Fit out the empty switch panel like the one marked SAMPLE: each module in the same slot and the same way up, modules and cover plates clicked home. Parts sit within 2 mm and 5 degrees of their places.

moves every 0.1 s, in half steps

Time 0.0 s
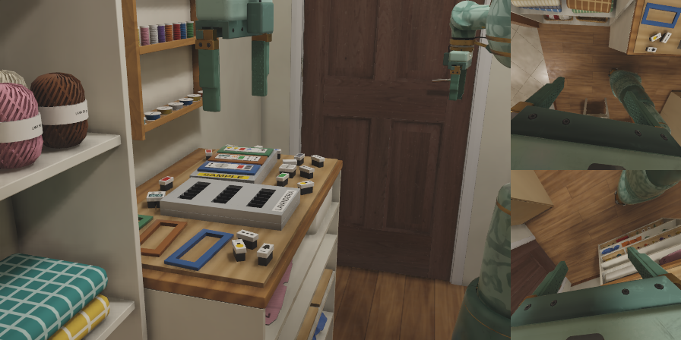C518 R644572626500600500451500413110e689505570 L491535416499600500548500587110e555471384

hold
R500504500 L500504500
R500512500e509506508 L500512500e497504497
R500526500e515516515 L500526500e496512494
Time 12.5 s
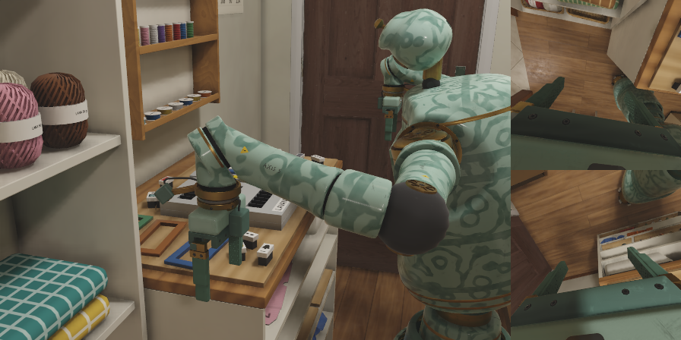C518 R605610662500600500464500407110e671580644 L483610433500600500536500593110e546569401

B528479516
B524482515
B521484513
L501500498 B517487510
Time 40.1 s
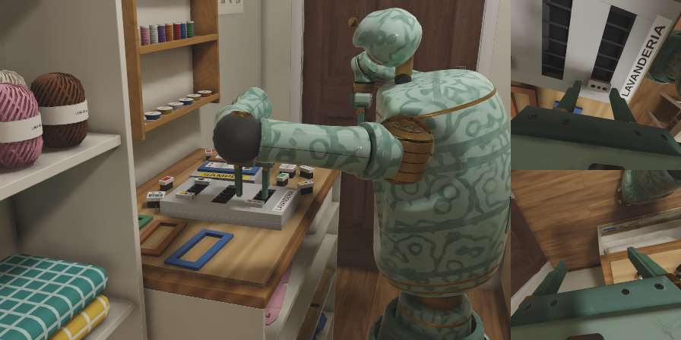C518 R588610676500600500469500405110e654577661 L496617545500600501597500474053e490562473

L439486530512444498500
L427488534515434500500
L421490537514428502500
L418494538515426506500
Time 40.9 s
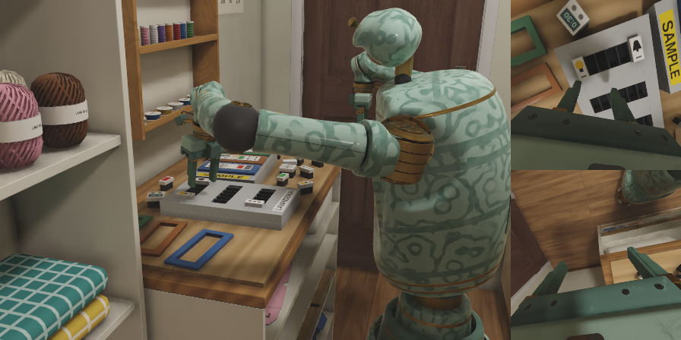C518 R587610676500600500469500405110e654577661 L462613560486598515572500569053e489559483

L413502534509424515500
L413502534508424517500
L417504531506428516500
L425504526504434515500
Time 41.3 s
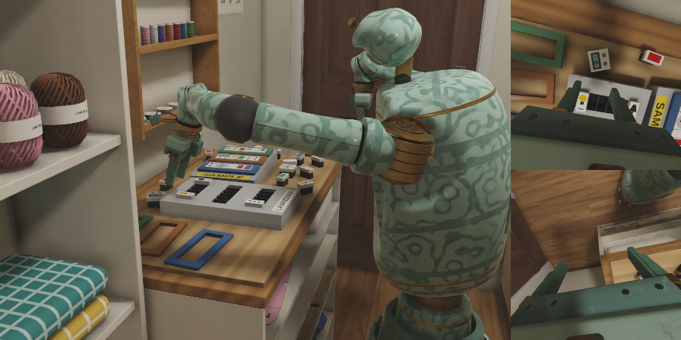C518 R587610676500600500469500405110e654577661 L444614567471595508526500597053e490558498

L436504522503444514500
L456502516500460511500
L474502510499476506500
L489500504500490504500
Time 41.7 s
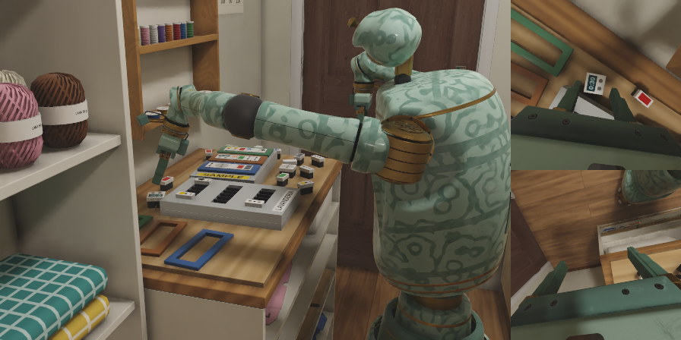C518 R587610676500600500470500405110e654577661 L434615571464593498495500600053e493561512

L497500501
hold
hold
hold
hold
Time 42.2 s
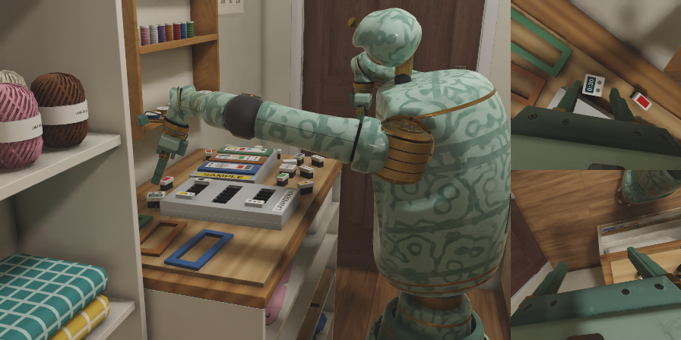C518 R587610676500600500469500405110e654577661 L433615571463593498494500600053e493561512

L497518497500498500500
L493538495
L495546496
L499540497
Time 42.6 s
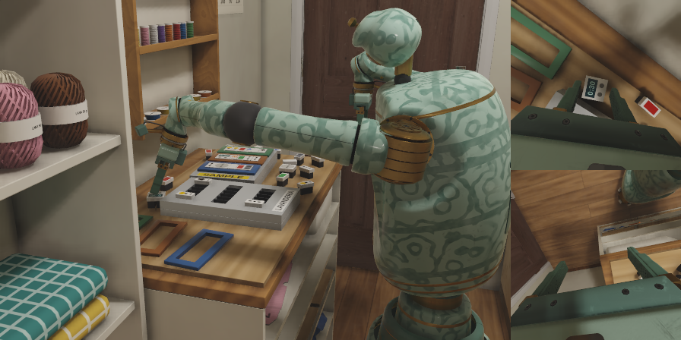C518 R587610676500600500469500405110e654577661 L432622571463593497493500600053e493564512

L501528498
L500516500500500500460
L500506500500500500460
L502502501500500500460
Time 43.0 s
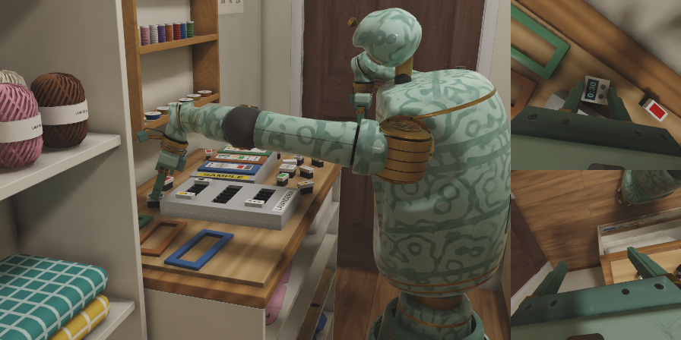C518 R588610676500600500469500405110e654577661 L432625571463593497493500600043e493567513

L503502499500500500490
L503498499500500500490
L503484499500500500490
L500464500
L500444500
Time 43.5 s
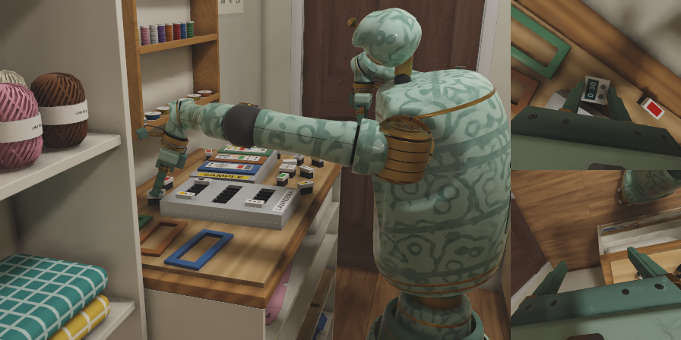C518 R587610676500600500469500405110e654577661 L432623571462593497493500600043e493565512

L503438499500502500500e505464498
L508450497500510500500
L516466494500522500500
L529480489501540498500
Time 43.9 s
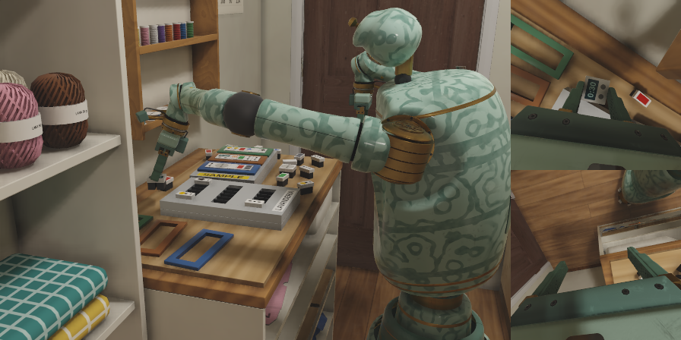C518 R588610676500600500469500405110e654577661 L434612570462593500501500600043e493559509

L541486485501556498500
L552490481501566498500
L556492481500572500500
L558494482501576498500
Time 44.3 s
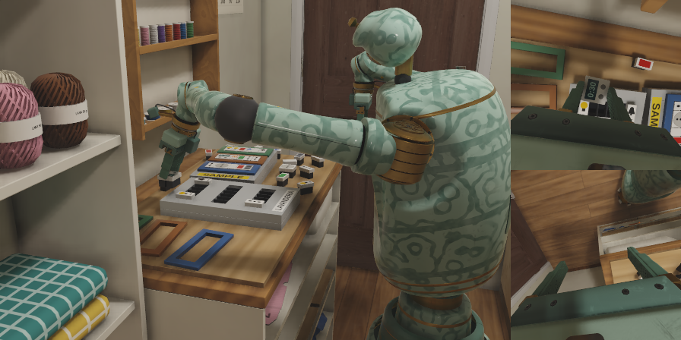C518 R587610676500600500470500405110e654577661 L444610567466592517545500590043e490558491

L559496480499576497500
L560498478499576497500e501520433
L560500478500576500500e501522442
L562502479501576498500e503526447
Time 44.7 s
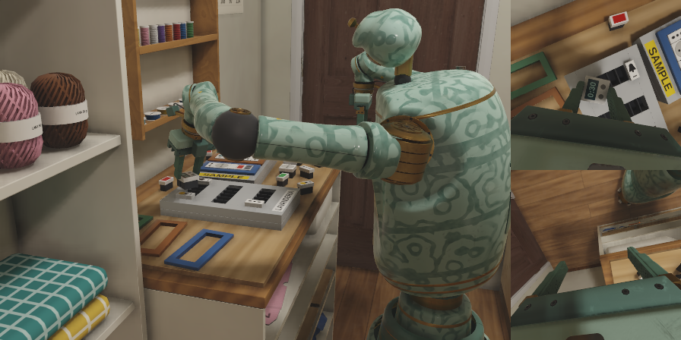C518 R587610676500600500470500405110e654577661 L456609562480593532585500553043e489562477

L562504479501574498500e504524460
L562504477501574498500e505526463
L561506474498574499500
L554508476498568499500
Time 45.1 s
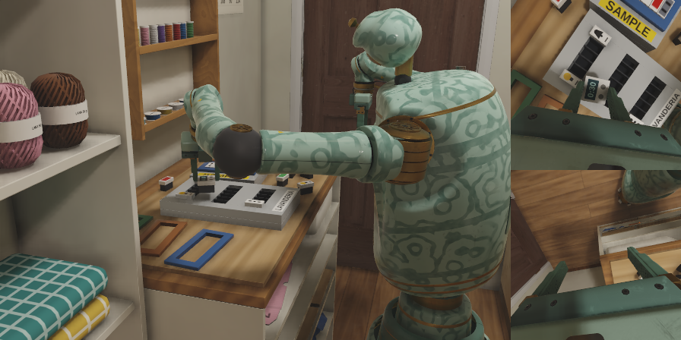C518 R588610676500600500469500405110e654577661 L467610558496593538600500509043e490568469

L546504481501558498500
L534502487501540498500
L521502492500524500500
L511502496498512499500
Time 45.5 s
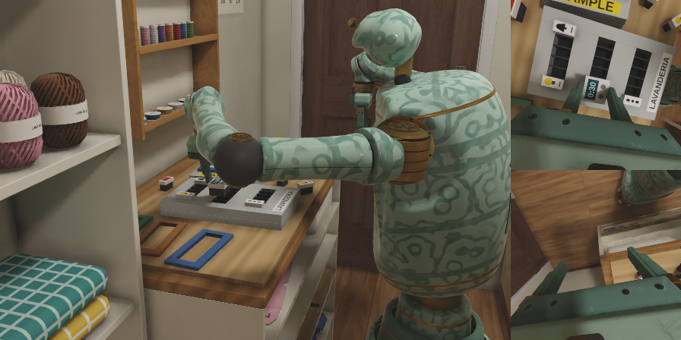C518 R587610676500600500469500405110e654577661 L476611555511593536596500471043e491570466

hold
hold
hold
L499506502502498501500
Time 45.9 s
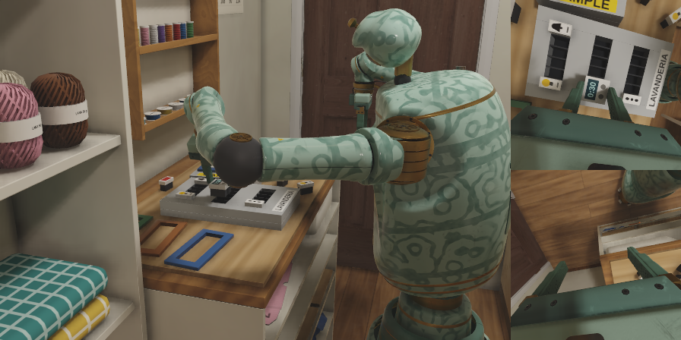C518 R587610676500600500469500405110e654577661 L476611554512593535595500469043e491571467

L501512503
L502516501
L502516501
L502516501
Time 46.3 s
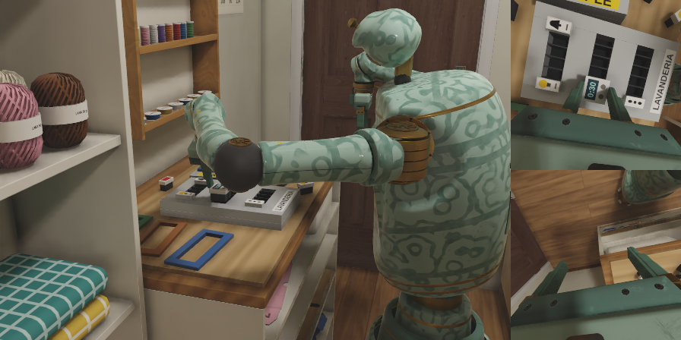C518 R587610676500600500469500405110e654577661 L476615555511593536595500470043e491573467

L502516501
L501520498
L501526498
L502530501
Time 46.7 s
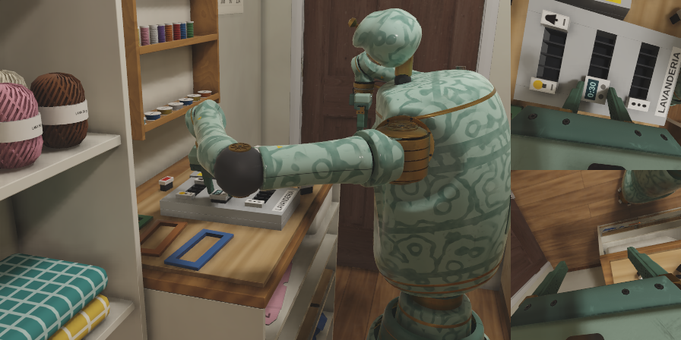C518 R588610676500600500469500405110e654577661 L476619555511592537595500470043e491575466

L501532503
L501530503
L501528503
L501526503
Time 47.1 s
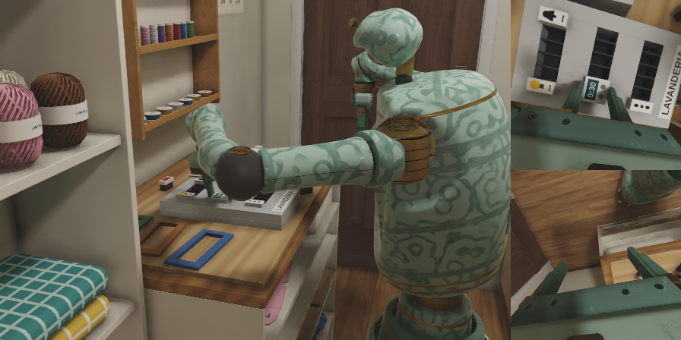C518 R588609676500600500470500405110e654577661 L476620555511592537595501470043e491576466

L501524503
L502514501
L500504500
L500502500
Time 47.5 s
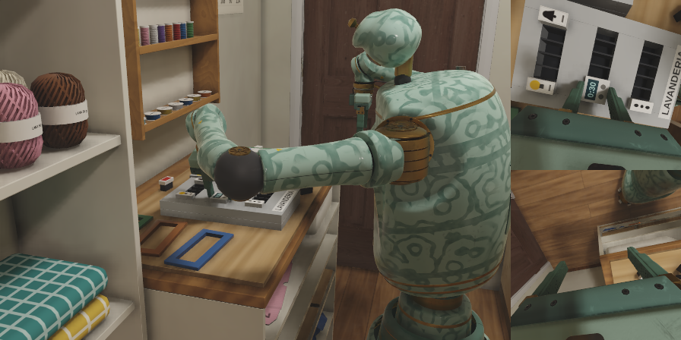C518 R588610676500600500470500405110e654578661 L476620555511592537595501470043e491576466

hold
hold
L500500500498502499510
L500496500
L500486500
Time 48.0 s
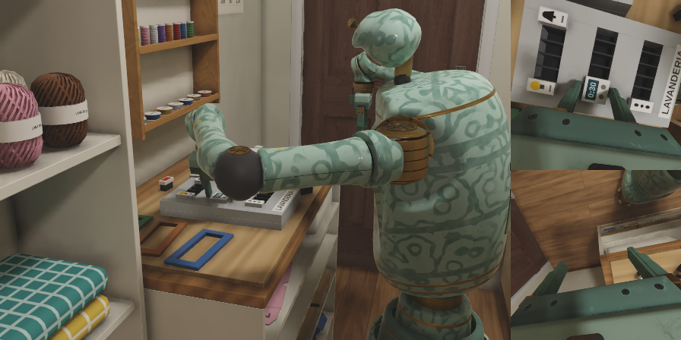C518 R587610676500600500469500405110e654577661 L476620555511592536595500469053e491576466

L504474502500498500500
L516474509497492501500
L531478520493486501500
L556484537488476502500
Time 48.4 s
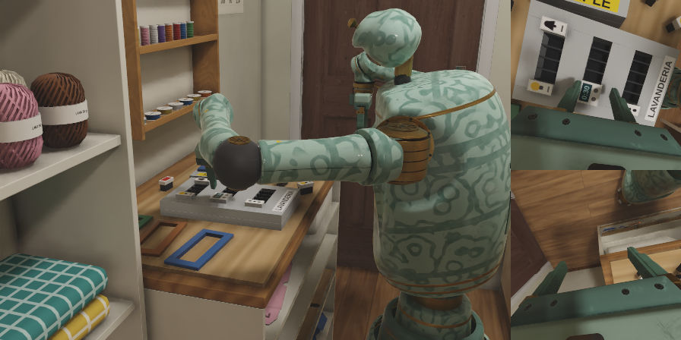C518 R587610676500600500469500405110e654577661 L480615558508594534597500477053e490572468

L577486553485468504500
L593488562481460503500
L600492565480456500500
L604496567479456498500
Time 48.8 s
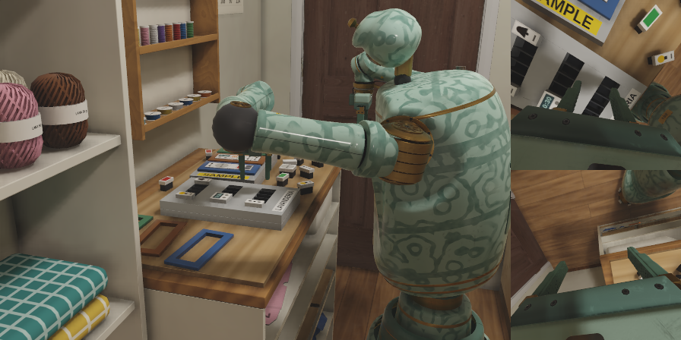C518 R587610676500600500469500405110e654577661 L500613571499598522600500505053e489560485

L606500568479456498500
L606504568480454496500
L605508565481456494500
L595508559483460493500
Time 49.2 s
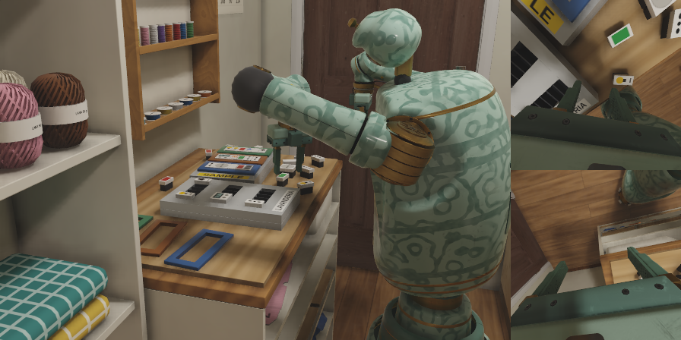C518 R588610676500600500469500405110e654577661 L522615585497600506593500537053e497547513

L581508548487466494500
L559506534493476495500
L535504520497486497500
L516502509499494497500
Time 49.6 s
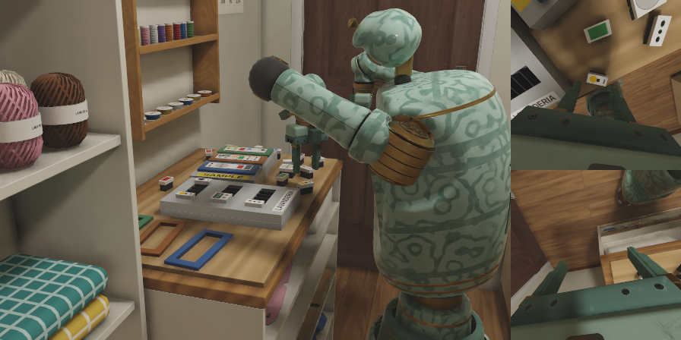C518 R588610676500600500470500405110e654577661 L533616592499600500586500551053e506544527

hold
hold
hold
L498518499
L497538501
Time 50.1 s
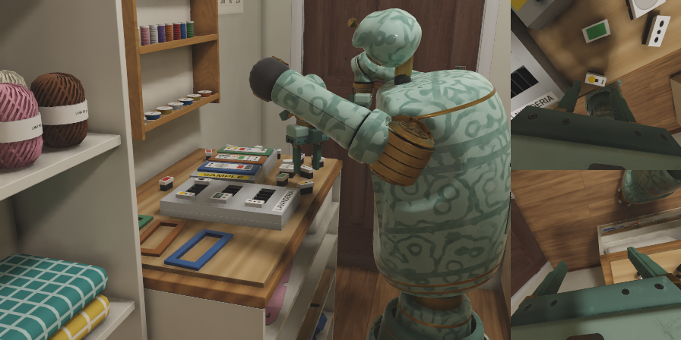C518 R588610676500600500469500405110e654577661 L533617592500600500586500551053e506545528

L497544501
L499538502
L500528500
L503518499500502500460
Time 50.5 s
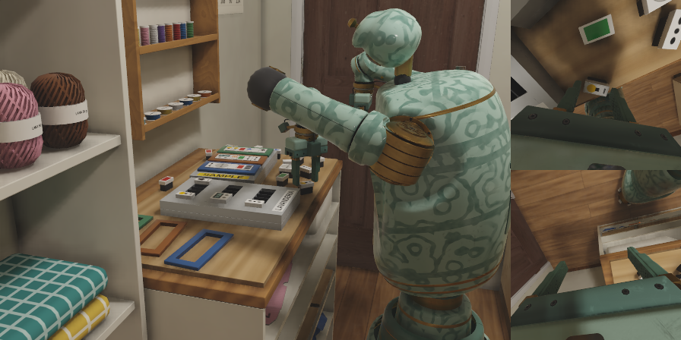C518 R588610676500600500469500405110e654577661 L532626593500600500586500551053e505550529

L501508498500502500460
L501502498500500500460
L501502498500500500490
L501500498500500500490
L500484500500500500490
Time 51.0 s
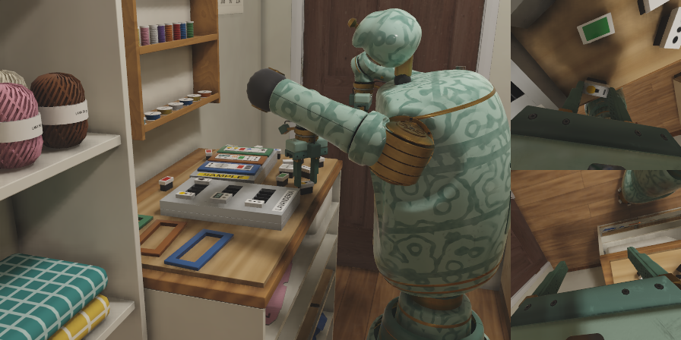C518 R587610676500600500469500405110e654577661 L533626592500600500586500550043e505550529

L500462500
L500442500
L499438497
L483450493500504500500
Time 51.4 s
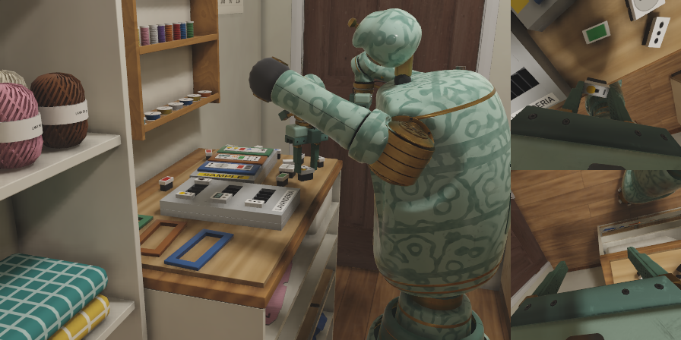C518 R588610676500600500469500405110e654577661 L532615592500600501587500550043e506544527

L463464486500512500500
L434476476498520499500
L410482465498528499500
L393488460500534500500
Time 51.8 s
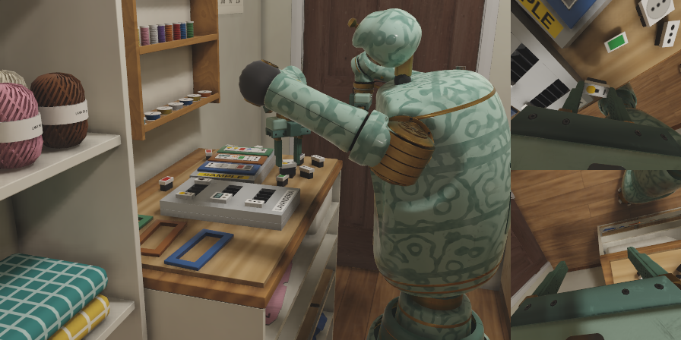C518 R588610676500600500469500405110e654577661 L517610587501600500594499535043e501545519

L384492456500536500500
L382494455499536502500
L381496457499536502500
L381500457499536502500
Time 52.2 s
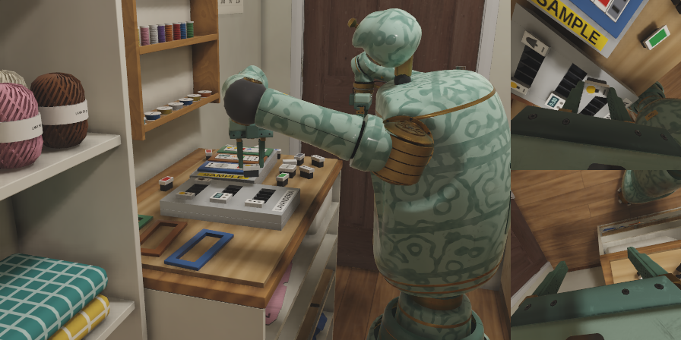C518 R588610676500600500469500405110e654577661 L492609578501600500600499509043e494552507

L381504457500538500500
L381506457500538500500
L384508456499536502500
L395508461501532503500
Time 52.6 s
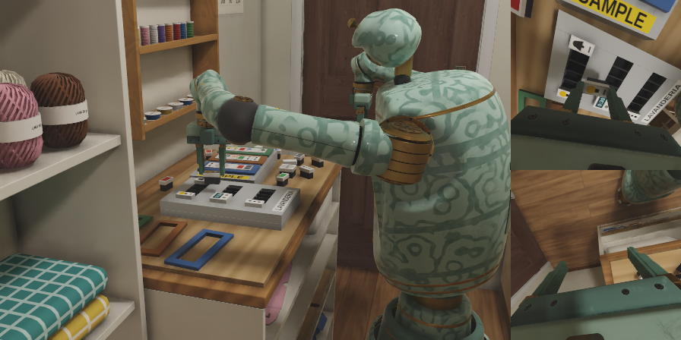C518 R587610676500600500469500405110e654577661 L467611568501600500598499482043e490560501

L411506468501528503500
L438504477501520503500
L462502488499512502500
L484500497
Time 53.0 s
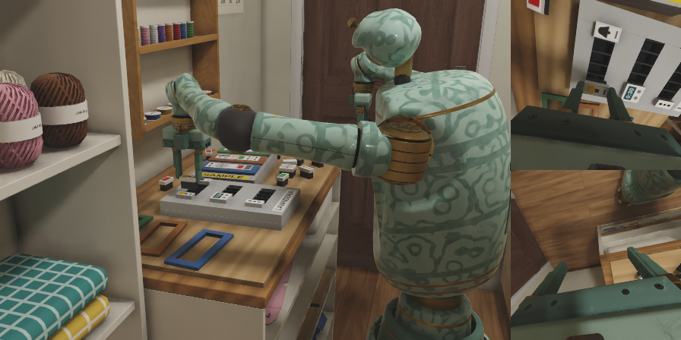C518 R587610676500600500469500405110e654577661 L455612564501600500595499470043e490565501

hold
hold
hold
L502506501
L502514501501500503500
